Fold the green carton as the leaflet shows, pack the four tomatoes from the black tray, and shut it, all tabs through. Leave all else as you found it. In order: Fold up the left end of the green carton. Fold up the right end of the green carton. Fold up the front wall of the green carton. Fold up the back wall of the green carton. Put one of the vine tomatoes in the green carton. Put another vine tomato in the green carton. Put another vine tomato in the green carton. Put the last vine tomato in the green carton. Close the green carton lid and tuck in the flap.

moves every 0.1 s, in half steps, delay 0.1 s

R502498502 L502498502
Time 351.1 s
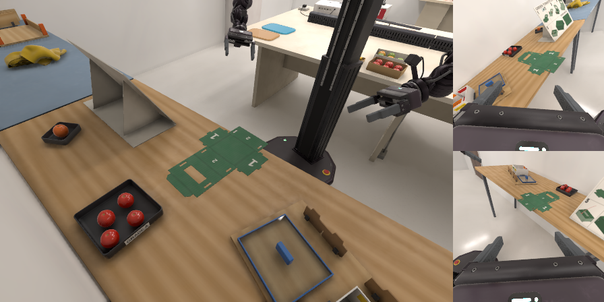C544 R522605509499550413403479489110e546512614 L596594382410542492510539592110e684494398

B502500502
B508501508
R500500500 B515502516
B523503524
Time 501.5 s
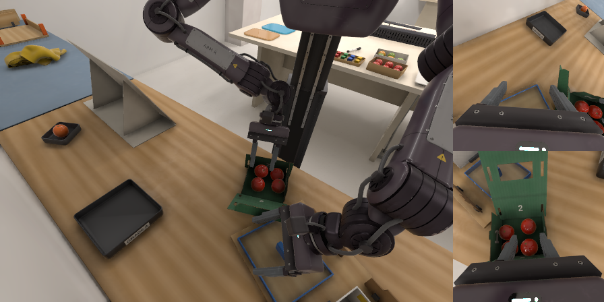C544 R530630364485585449404500528047e463546424 L518621302434572521507478597090e601537345

R496500504 L503496506
R498498502
hold
hold
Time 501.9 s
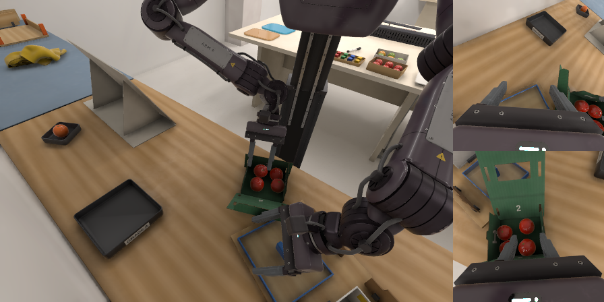C544 R529630365485585449404500528047e462545424 L518621302434572521507478597090e601537345

R510500501
R516496500
R516478506
R516462516
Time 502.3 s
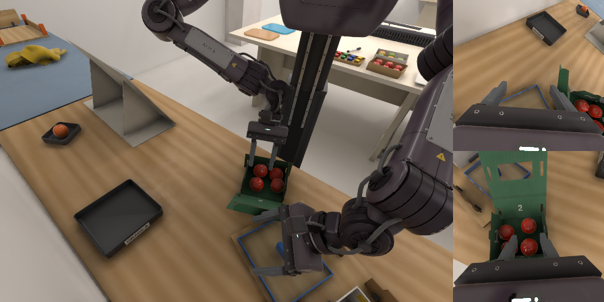C544 R530629364485585449404500528047e463547425 L518621302434572521507478597090e601537345

R531468535
R547484553
R551504554
R546520543
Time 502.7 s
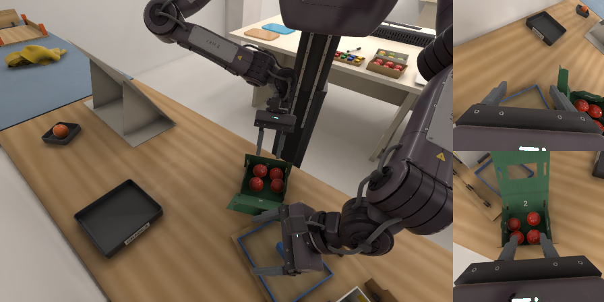C544 R538624373486585449404500528047e465548420 L518621302434572520507479597090e601537345

R526532523
R507536507
R500524502
R500508502
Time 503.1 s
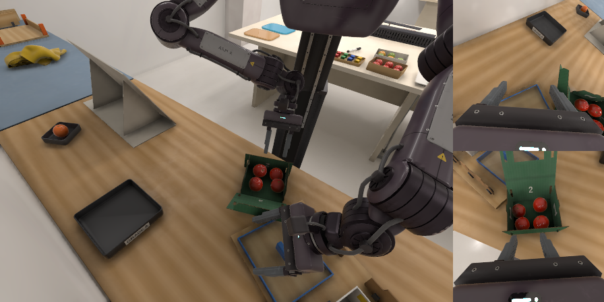C544 R543630377485585449404500528047e469548413 L518621302434572521507478597090e601537345

hold
hold
hold
hold
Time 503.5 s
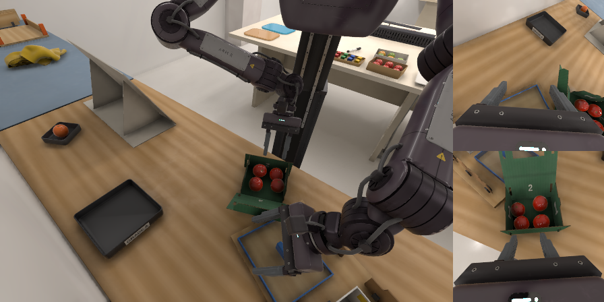C544 R542631377485585449404500528047e469548413 L518621302434572521507478597090e601537345

R502500502 L505496507
L507496509
L507496509
R504500502
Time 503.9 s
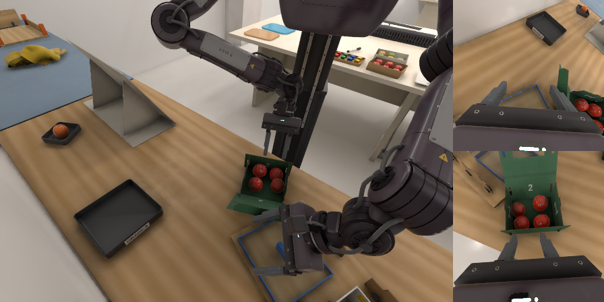C544 R542631377485585449404500528047e469548413 L518621302434572520507478597090e604538345

hold
hold
hold
hold
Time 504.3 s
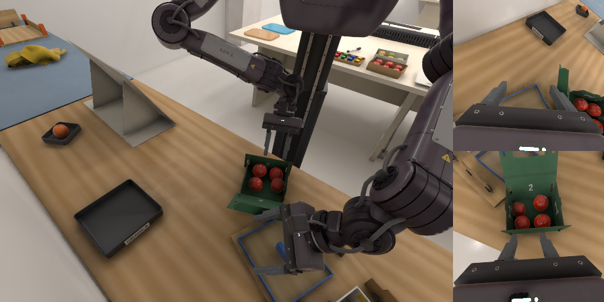C544 R543632377485585449404500528047e470548413 L518621302434572521507478597090e604538345

hold
hold
hold
hold
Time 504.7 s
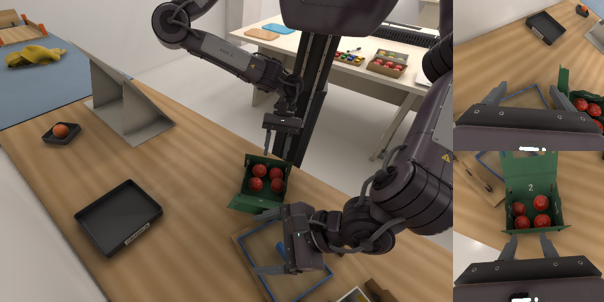C544 R543631377485585449404500528047e469548413 L518621302434572521507478597090e604538345

hold
hold
hold
hold
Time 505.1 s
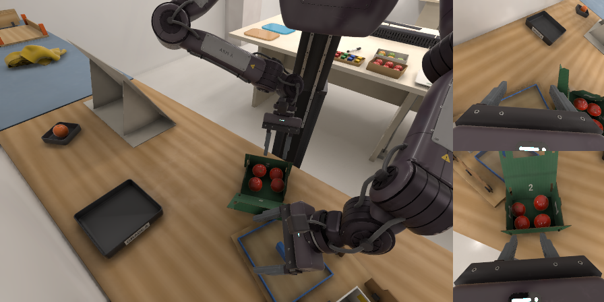C544 R543631377485585449404500528047e469548413 L518621302434572521507478597090e604538345

hold
hold
hold
hold
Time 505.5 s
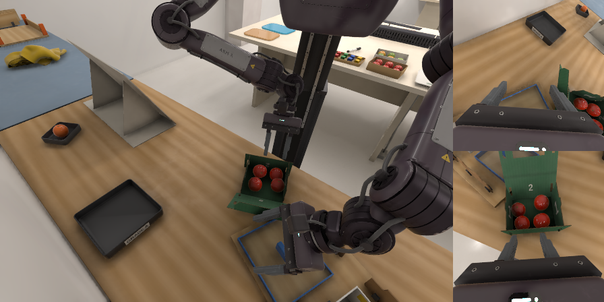C544 R543631377485585449404500528047e469548413 L518621302434572521507478597090e604538345

hold
hold
hold
hold
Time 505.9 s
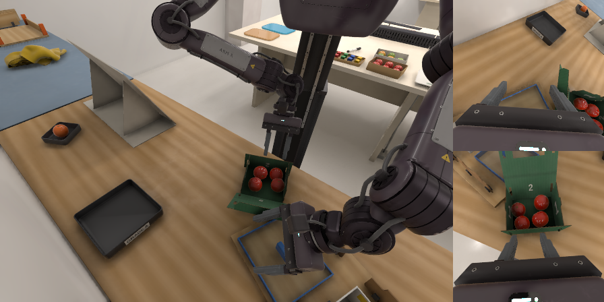C544 R543631377485585449404500528047e469548413 L518621302434572521507478597090e604538345

hold
hold
hold
R500496502 L503496506
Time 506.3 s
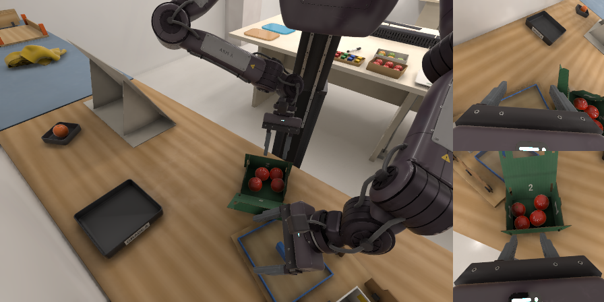C544 R543631377485585449404500528047e469548413 L518621302434572521507478597090e604538345

R500478504 L505494515
R496462504 L506492521
R479466486 L508490523
R461478466 L507486525
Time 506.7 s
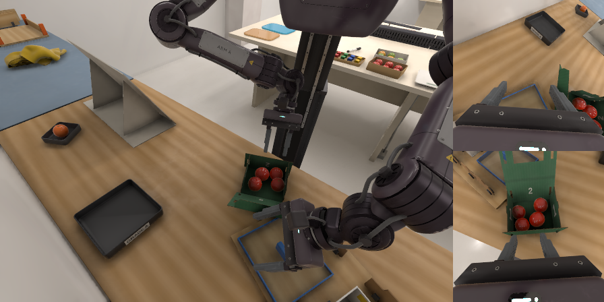C544 R542626377485585449404500527047e466547419 L519620305434572520507478597090e611541344

R452494455 L505486525
R454510455 L504488523
R471524467 L504490519
R490532483 L507492515
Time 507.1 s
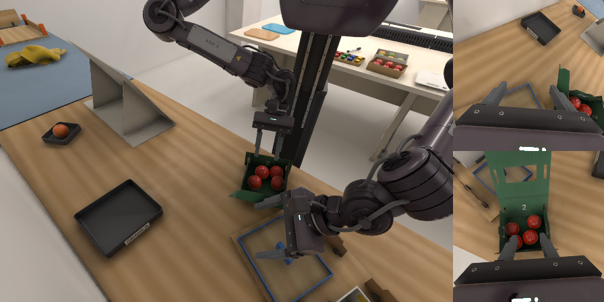C544 R532626367485585449404500528047e463546425 L520618309434573520507479597090e618544344

R501522494 L505494511
hold
hold
hold
